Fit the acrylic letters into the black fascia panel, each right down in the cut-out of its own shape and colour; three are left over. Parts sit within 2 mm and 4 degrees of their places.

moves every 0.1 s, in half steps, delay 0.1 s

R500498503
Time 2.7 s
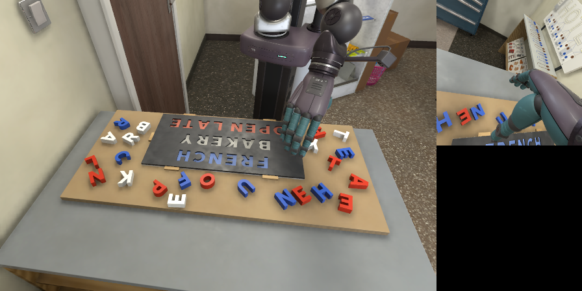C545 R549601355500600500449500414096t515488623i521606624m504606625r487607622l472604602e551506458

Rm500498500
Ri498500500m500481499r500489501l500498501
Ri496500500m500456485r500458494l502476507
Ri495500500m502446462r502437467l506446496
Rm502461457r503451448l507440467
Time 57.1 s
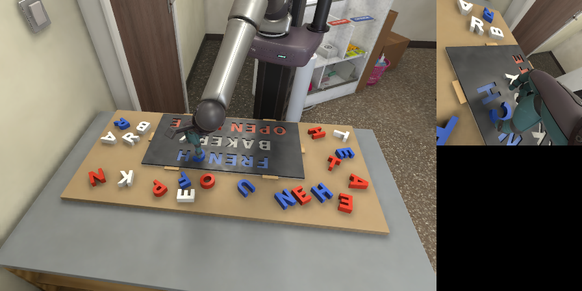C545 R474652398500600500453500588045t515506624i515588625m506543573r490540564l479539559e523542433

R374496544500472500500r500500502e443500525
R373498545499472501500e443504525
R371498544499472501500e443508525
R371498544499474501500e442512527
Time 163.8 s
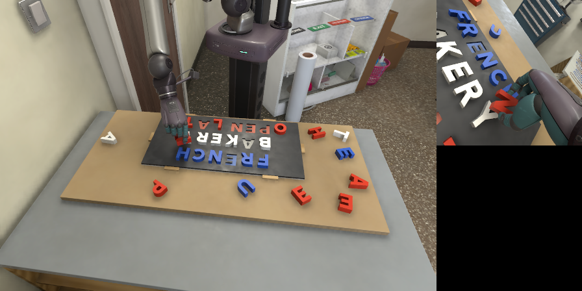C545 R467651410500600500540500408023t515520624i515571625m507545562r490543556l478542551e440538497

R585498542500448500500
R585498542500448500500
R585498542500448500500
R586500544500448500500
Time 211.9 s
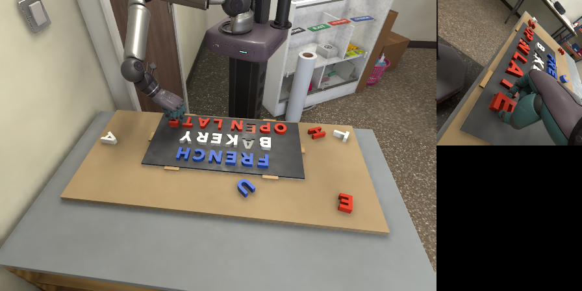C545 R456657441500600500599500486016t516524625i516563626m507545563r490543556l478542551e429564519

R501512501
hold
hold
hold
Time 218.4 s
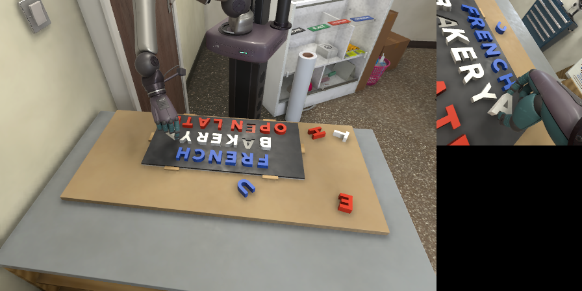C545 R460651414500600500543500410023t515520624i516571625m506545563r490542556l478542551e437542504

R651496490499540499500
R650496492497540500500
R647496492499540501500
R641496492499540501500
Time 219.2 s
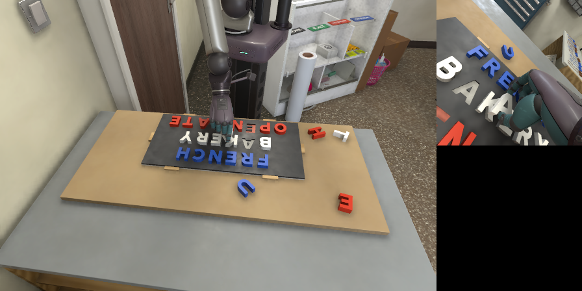C545 R509651410501600500500500400023t515520624i516571625m506545563r490542556l478542551e492516462

R574514497500518503500
R555520499500514500500
R540524500500510500500
R524522501
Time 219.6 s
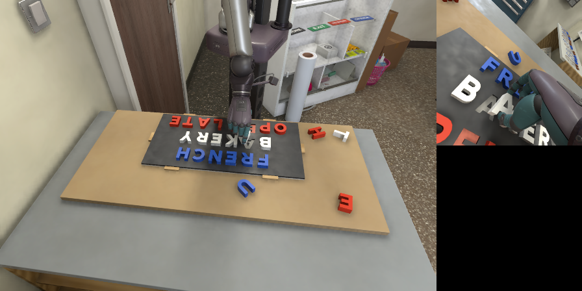C545 R520653410500600500491500400023t515520624i516571625m506545563r490542556l478542551e504517458

R513518501
R507510501
R503506503
hold
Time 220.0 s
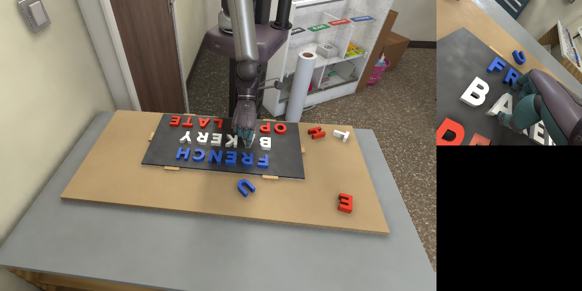C545 R523656409500600500488500401023t515520624i516571625m506545563r490542556l478542551e507520454

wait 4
R497498503
hold
hold
hold
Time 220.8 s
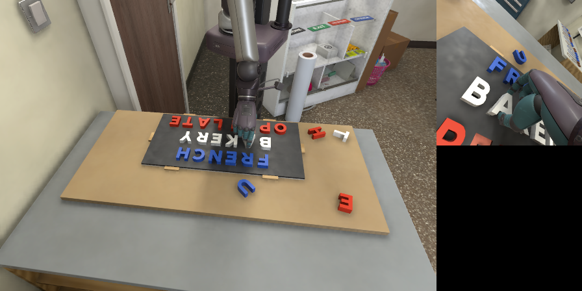C545 R523657409500600500488500401023t515520624i516571625m506545563r490542556l478542551e507520454

R499502504500504500500
R499504504
R499508504500504500500
R500510503
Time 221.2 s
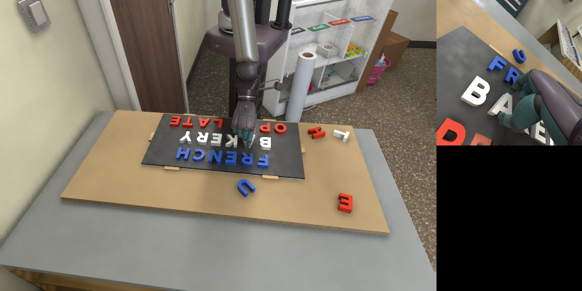C545 R523657410500600500487500401023t515520624i516571625m506545563r490542556l478542551e507520454

R500512503
R500512503
hold
hold
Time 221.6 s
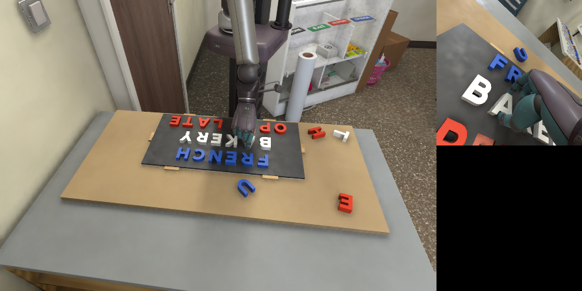C545 R523659410500600500486500401023t515520624i516571625m506545563r490542556l478542551e507522452

hold
Rt501510498i500490498
Rt500503500i500497500
R500496503t500499500i500501500
Rt500497500i501503500
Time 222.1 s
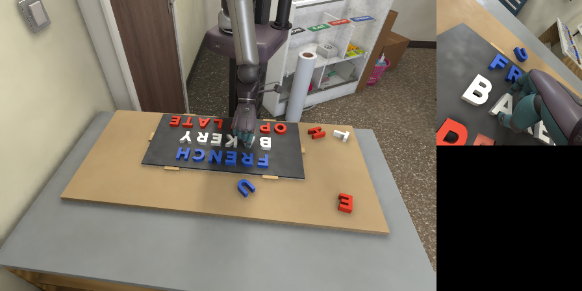C545 R523659410500600500486500401024t515519624i515571625m506545563r490542556l478542551e507522452

R500494503t500496500i501505500
R500490503t500487500i500515500m500499505r500500503l501498502
R499474501t500490500i499513500m500498507r500499504l500499503e499480513
R501460499m500498507r500498507l501498505
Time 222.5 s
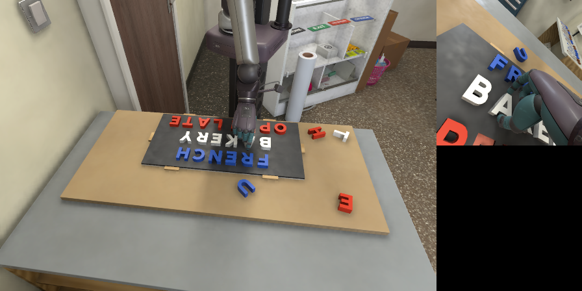C545 R523659410500600500486500401034t515513624i516579626m506544564r490542557l478541552e507522453

R516456487500502500500m500500506r500500504l500499503
R535464470500504500500m500501504r500500503
R564478442500506500500m500501503r500500502l500500502
R586488419500508500500r500500502
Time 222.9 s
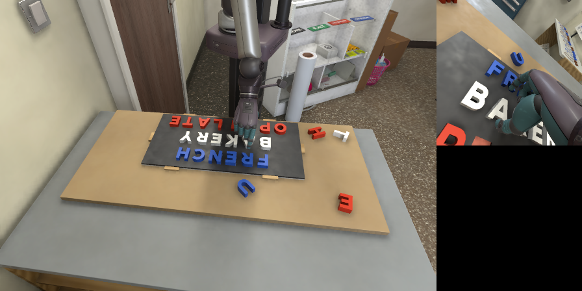C545 R526653407500600500485500401044t515506624i515587625m506543573r490541563l478539556e513517456

R602494407500510500500r500500502
R610496401500510500500l501500502e640532496
R612496400497510500500r500499501e636542497
R615494397497510500500r500499501e607550492
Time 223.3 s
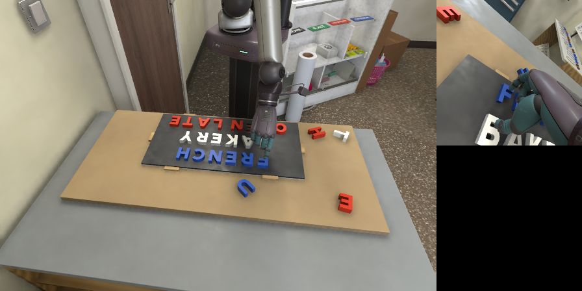C545 R539652394500600501480501402044t515506624i515587625m506544574r490541565l478539558e529519455

R615496397497510500500
R615496400499512499500
R612498402501512499500
R610498404501512499500
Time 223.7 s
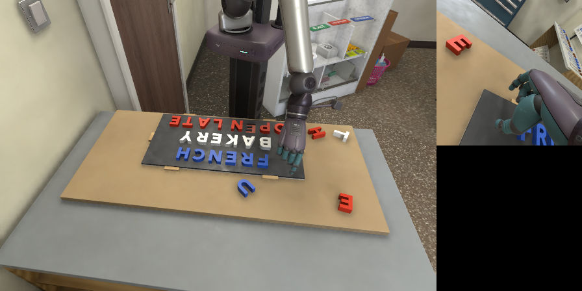C545 R557652377499600499475499403044t515506624i515587625m506544574r490540566l479539559e542527452

R610500401500510500500
R610500401499510499500e530610456
R600502408499510499500e538616465
R589506419499508499500e542620472
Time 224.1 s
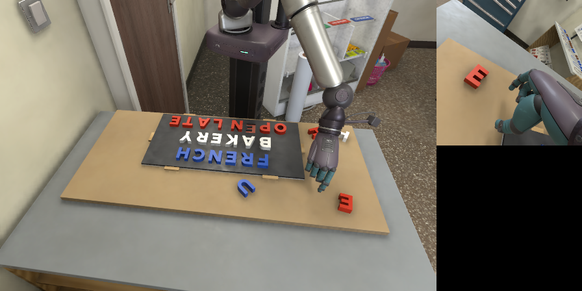C545 R574652361499600500469500405044t515506624i515587625m506544574r490540566l479539559e543542444

R568512438499506499500e540610480
R549514456499504499500
R528512475
hold
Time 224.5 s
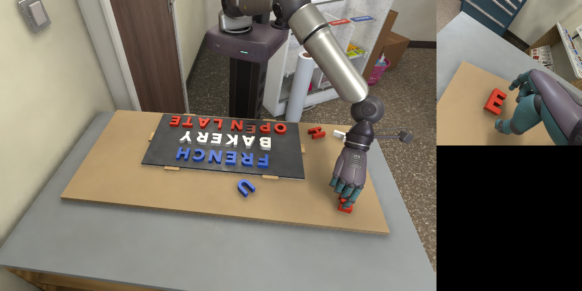C545 R587654350500600501466500406044t515506624i515587625m506544574r490540566l479539559e549559441

hold
R501498501
hold
hold
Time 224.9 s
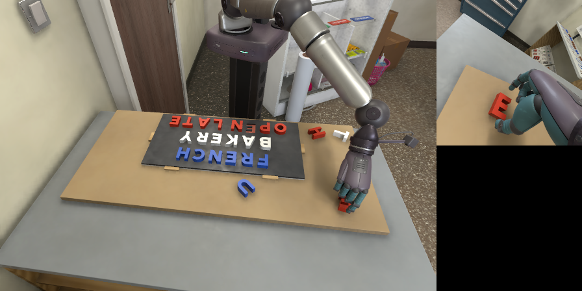C545 R589655348500600500465500406044t515506624i515587625m506544574r490540566l479539559e550562440

R500512503t500506500i500495500
R499526504
R499532504i500495500
R500526503t500504500i500495500
Rt500504500i500495500
